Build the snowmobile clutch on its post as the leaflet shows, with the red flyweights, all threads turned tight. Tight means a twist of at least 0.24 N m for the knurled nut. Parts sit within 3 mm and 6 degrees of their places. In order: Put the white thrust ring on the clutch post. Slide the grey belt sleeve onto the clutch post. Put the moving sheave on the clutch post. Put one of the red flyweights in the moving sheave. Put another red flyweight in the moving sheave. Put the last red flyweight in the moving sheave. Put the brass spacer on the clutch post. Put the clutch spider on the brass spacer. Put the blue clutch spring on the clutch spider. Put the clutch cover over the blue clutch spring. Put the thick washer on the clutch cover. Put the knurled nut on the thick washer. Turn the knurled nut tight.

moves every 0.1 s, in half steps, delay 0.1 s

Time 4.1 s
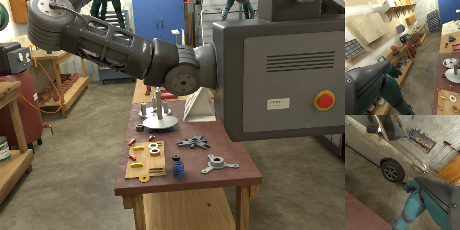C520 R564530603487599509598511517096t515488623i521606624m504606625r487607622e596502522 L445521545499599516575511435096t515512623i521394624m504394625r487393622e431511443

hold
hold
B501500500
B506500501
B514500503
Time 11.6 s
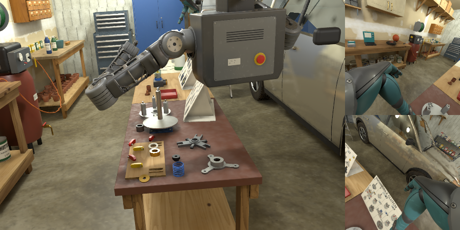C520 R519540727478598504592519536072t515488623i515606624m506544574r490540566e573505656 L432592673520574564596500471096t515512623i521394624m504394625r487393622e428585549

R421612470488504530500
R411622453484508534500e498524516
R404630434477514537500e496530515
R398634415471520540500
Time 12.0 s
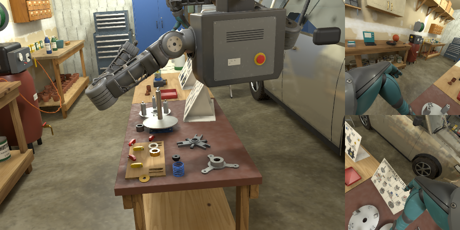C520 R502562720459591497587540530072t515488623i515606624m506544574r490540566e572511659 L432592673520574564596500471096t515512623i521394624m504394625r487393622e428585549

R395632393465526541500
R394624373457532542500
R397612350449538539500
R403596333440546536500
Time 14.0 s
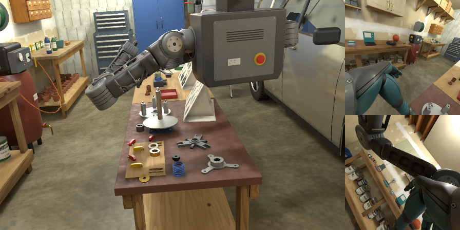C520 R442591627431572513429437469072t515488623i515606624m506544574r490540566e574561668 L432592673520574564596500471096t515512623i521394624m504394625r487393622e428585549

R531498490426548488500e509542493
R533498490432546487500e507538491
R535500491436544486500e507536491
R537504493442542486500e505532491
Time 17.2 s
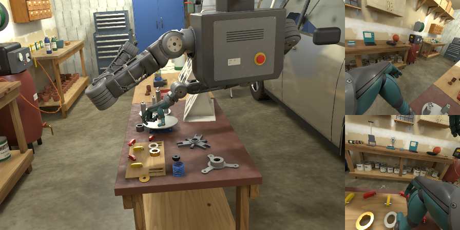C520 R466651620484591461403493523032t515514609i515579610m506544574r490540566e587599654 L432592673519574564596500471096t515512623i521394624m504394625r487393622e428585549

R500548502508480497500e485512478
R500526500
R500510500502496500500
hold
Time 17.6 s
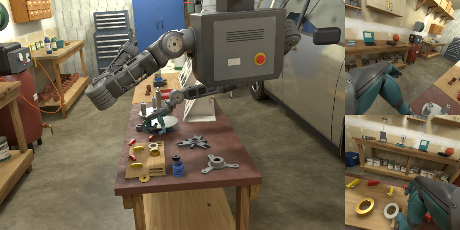C520 R466660620490592463401494511033t515514609i515580610m506544574r490540566e584602649 L432592673520574564596500471096t515512623i521394624m504394625r487393622e428585549

hold
hold
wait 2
R500520484
R498538470498500500500
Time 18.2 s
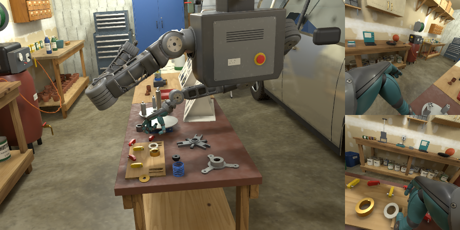C520 R466660620490592463401493511033t515514609i515580610m506544574r490540566e584602649 L432592673520574564596500471096t515512623i521394624m504394625r487393622e428585549

R497550460e492526459
R495546466e494530452
R497540478e495522462
R499530490e495512478
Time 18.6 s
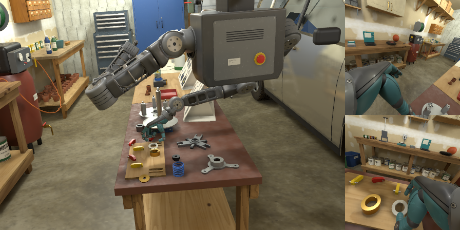C520 R466669613490592462401494511033t515514609i515580610m506544574r490540566e582606642 L432592673519574564596500471096t515512623i521394624m504394625r487393622e428585549

R498516498
hold
R500500500
hold
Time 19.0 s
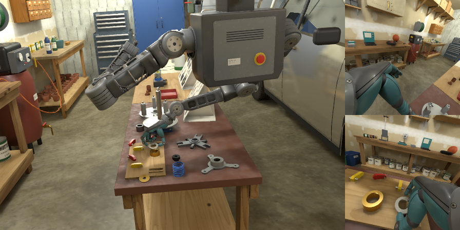C520 R465673612490592462401493511033t515514609i515580610m506544574r490540566e581608639 L432592673520574564596500471096t515512623i521394624m504394625r487393622e428585549

hold
R500504500
R500508500500498500500
R500510500
R498510500
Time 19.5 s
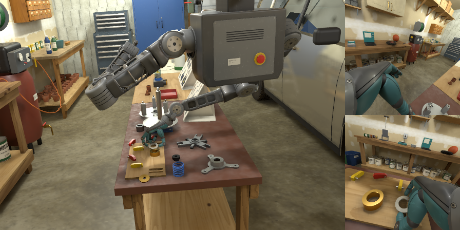C520 R465674612490592462401493510033t515514609i515580610m506544574r490540566e581608639 L432592673520574564596500471096t515512623i521394624m504394625r487393622e428585549

R500500500
hold
Rt499500501
R500500500
hold
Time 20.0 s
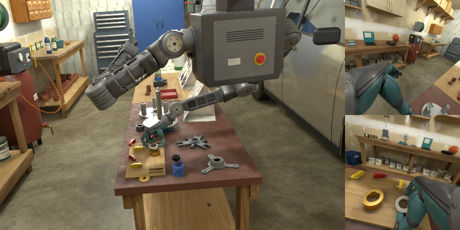C520 R465674612490592462401493510033t515514609i515580610m506544574r490540566e581608639 L432592673520574564596500471096t515512623i521394624m504394625r487393622e428585549

hold
R500498500500500502500t501505498i501495498
hold
R500496500500502502500t501504498
Rt501503499i501494499
Ri500499499
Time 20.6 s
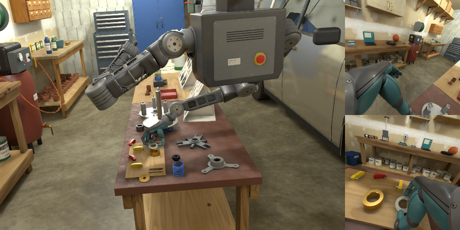C520 R465673612489592463401492510026t516518607i516575608m506544574r490540566e581608639 L432592673520574564596500471096t515512623i521394624m504394625r487393622e428585549

Rt499502499i500498499r500500499
Rt499505498i500495498m500500497r500500497
hold
Ri501494498m500500497r500500497
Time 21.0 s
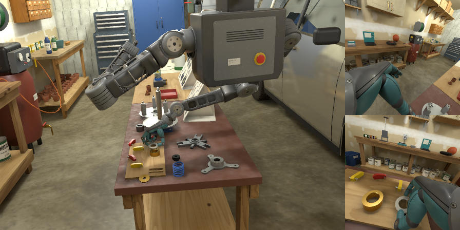C520 R465673612489592463401492511026t516519607i516575608m506544573r490540565e582608639 L432592673520574564596500471096t515512623i521394624m504394625r487393622e428585549

Rt500504499m500500497r500500497
Rm500500497
Rm500500497r500500497
hold
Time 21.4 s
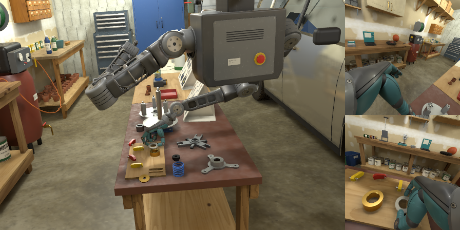C520 R465673612489592463401492511026t517518607i516575608m506544569r490540561e582608639 L432592673520574564596500471096t515512623i521394624m504394625r487393622e428585549

Rm500500497r500501497
R500498500
R500488500m500500497r500501498
R500476500
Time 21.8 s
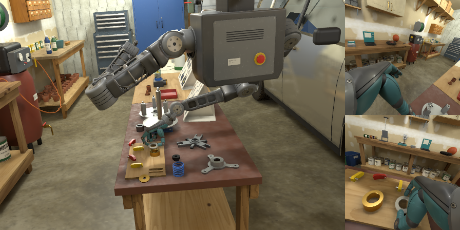C520 R465673612489592463401492511026t517518607i516575608m506544565r490541557e582608639 L432592673520574564596500471096t515512623i521394624m504394625r487393622e428585549

R500468500
R500460500m500501499r500501499
R500442500498504500500
R501424504496510499500
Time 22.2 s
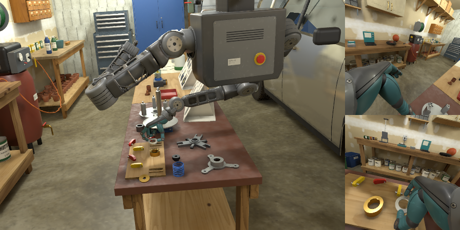C520 R465666612489592463401492511026t517518607i516575608m506544563r490542556e583608641 L432592673520574564596500471096t515512623i521394624m504394625r487393622e428585549

R504408516494516499500
R507400533494520499500e520478542
R512404559494522499500e520462562
R514410575494522499500e523442578
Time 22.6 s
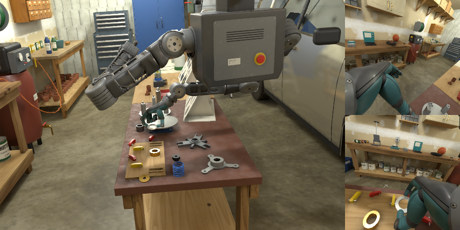C520 R466646616484591461403493523027t517518607i516575608m506545563r490543556e587606646 L432592673520574564596500471096t515512623i521394624m504394625r487393622e428585549

R517416582492522501500e525432581
R517416580492522501500e527438567
R519418582492522499500
R519420582494522499500
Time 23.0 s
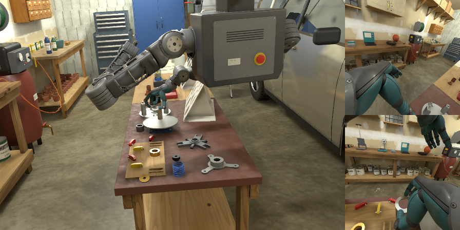C520 R470629633478589459408495539027t517518607i516575608m506545563r490543556e592594661 L432592673520574564596500471096t515512623i521394624m504394625r487393622e428585549

R520426588494522501500
R519432594494522501500
R521444600492522501500
R522454606492522501500e531474524
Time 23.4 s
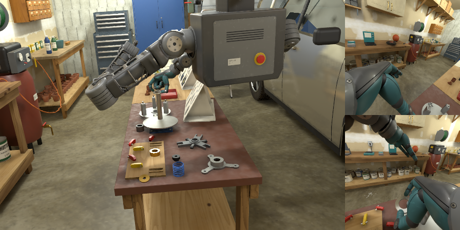C520 R473614651471587459415497553027t517518607i516575608m506545563r490543556e598588667 L432592673520574564596500471096t515512623i521394624m504394625r487393622e428585549

R525464608494522501500e531476520
R525470610494522503500e528480516
R524486606494524503500e526490511
R521502594494524503500e521498505
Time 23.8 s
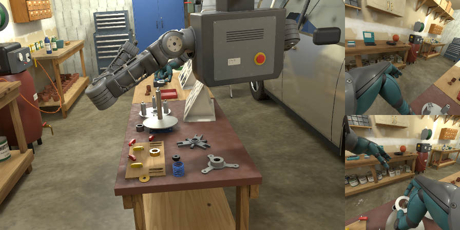C520 R478607674463584460425498566027t517518607i516575608m506545563r490543556e604583671 L432592673520574564596500471096t515512623i521394624m504394625r487393622e428585549

R514526559494520503500
R505542522496514503500
R502536500
hold
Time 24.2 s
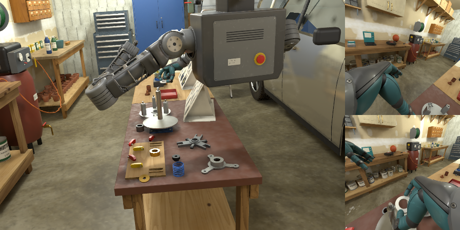C520 R480612684457582462434500575027t517518607i516575608m506545563r490543556e607585671 L432592673520574564596500471096t515512623i521394624m504394625r487393622e428585549

R500500502500502500500
hold
hold
hold
